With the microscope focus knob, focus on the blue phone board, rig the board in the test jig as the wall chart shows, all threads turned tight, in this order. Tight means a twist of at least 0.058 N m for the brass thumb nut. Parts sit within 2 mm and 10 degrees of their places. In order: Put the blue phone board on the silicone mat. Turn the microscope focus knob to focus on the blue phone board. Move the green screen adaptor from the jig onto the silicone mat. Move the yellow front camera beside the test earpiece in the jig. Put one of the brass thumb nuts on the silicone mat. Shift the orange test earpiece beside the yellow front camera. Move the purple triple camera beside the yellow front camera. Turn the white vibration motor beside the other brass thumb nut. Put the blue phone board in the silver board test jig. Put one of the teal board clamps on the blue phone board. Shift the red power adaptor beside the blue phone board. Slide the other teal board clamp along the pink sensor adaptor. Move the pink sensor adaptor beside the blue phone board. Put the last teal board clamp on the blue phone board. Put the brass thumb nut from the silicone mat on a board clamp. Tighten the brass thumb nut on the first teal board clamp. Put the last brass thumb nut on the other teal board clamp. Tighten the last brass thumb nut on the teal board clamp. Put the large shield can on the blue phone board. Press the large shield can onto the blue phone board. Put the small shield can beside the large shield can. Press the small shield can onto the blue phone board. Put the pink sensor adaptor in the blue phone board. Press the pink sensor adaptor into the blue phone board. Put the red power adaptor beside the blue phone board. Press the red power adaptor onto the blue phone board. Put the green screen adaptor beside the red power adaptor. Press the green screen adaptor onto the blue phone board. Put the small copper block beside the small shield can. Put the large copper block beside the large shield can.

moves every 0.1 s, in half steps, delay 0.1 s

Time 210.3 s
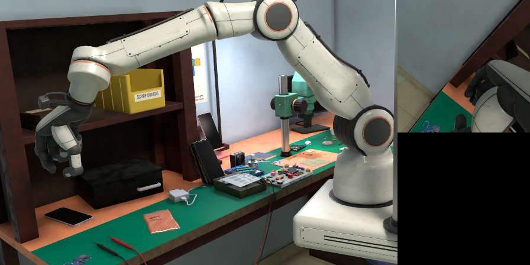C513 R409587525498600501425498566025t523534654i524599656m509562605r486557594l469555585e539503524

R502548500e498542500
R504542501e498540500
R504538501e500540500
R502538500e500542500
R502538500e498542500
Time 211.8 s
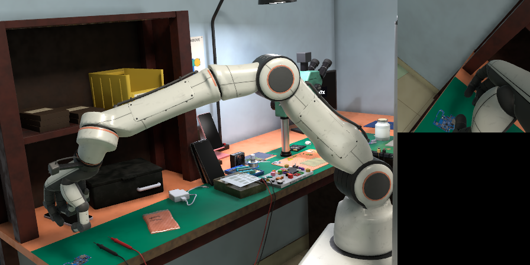C513 R409622525498600501425498566025t523534654i524599656m509562605r486557594l469555585e539537524

R504532501e500538500
R504522501e502538500
R502510500e500524500
hold
hold
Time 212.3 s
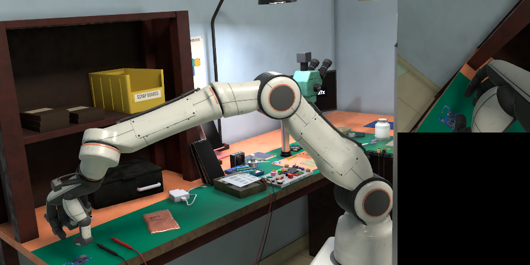C513 R409630525498600501425498566025t523534654i524599656m509562605r486557594l469555585e539546524

hold
hold
hold
R515536499500502500500
R523572497500504500500
R519566496
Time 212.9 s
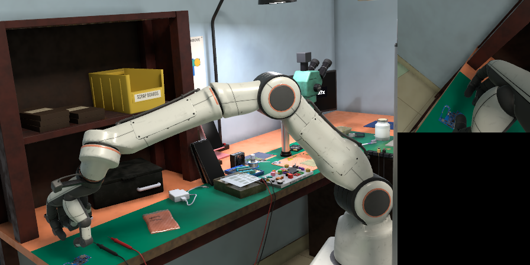C513 R410633525498600501425498566025t523534654i524599656m509562605r486557594l469555585e539546524

R508534500
R504514501
R502510500
R502504500
hold
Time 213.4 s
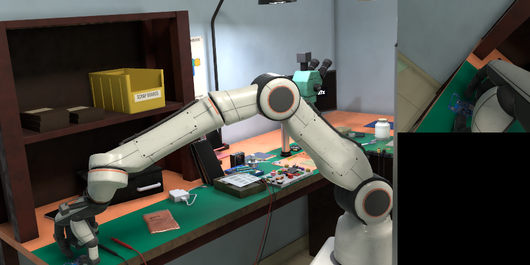C513 R412643524498600501426498567025t523534654i524599656m509562605r486557594l469555585e539547524

hold
Rt501506500i500495500
hold
Ri500495500
Rt500500499i500499500
Rt500502499i500497499m500500497r500501497l501500497
Rt500503499m500499495r500500496l501501496
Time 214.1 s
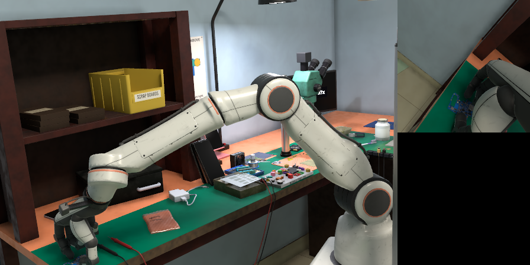C513 R412643524498600501426498567021t524537655i524596657m509562605r486557594l469555585e539547524

Ri501496499r500500496
Rm500500495r500500496l501501496
Rm500500495r500500496
Rt500504499m501500496r500501496l500501497
Rm501500496r500501496l500501497
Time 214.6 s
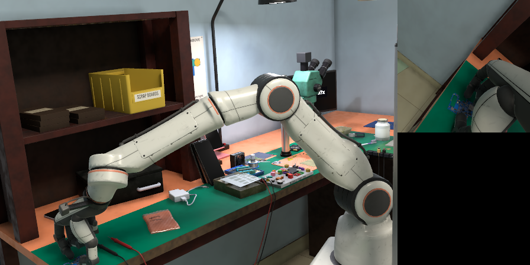C513 R412643524498600501426498567021t524536655i524596656m509561598r486557588l470557579e539547524

R502494500t501506498i501494498m500501497l500501497
R502490500t501509498i501491497m500501497r499501497l500501497
R502482500t501510497m500501497r499501497
R502476500m500501497r500501497l500501498
R502462500i502490497m500501497r500502498
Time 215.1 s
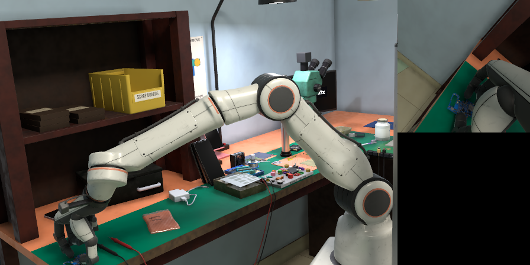C513 R412642524499600501426498567021t524537655i524596657m509562592r486559582l469559574e539547524

R504444501m500501498r500502498
R512438509
R529450525
R545470539
R553484547
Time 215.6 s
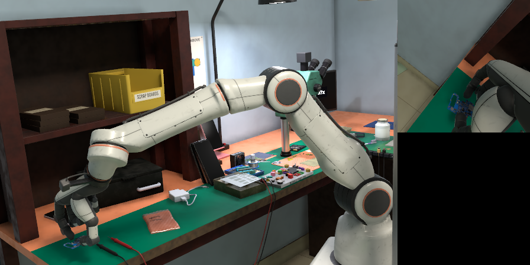C513 R415630527498600501426498567022t524537655i525596657m509564589r486560580l469559573e544542525

R560494552500502500500
R565496559
R572496565
R577496568
R582496574500502498500
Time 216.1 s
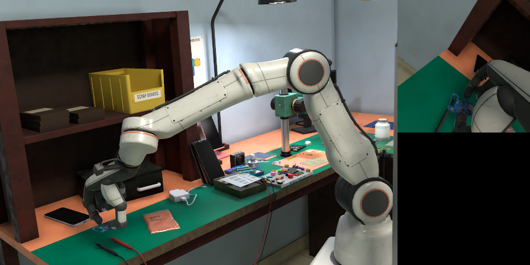C513 R431628542498600501426498568022t524537655i525596657m509564589r486560580l469559573e560533531

R585496576
R590498582
R594498584502502498500
R597496587
R601496590500502498500
